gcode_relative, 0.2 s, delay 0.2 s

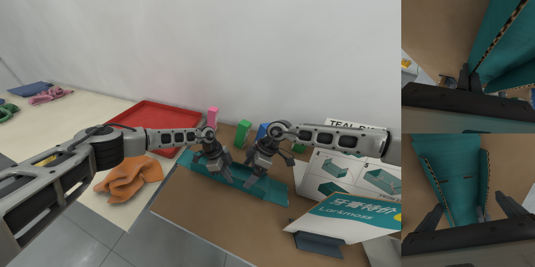R 425 -180 861, -11 31 -94, -94 27 20, 110. L 411 -117 843, -32 -49 -81, 90 -41 -10, 2. Base. Head 0 40. Camera 124 0 1317, 77 0 -64, 0 -100 0

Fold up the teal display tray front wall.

T1 G91 G1 X5.5 Y-0.4 Z-1.8 A-1.6 B-4.6 C-1.3 S109.9
T2 G91 G1 X-1.9 Y2.1 Z1.1 A-0.7 B-1.8 C1.3 S0.2
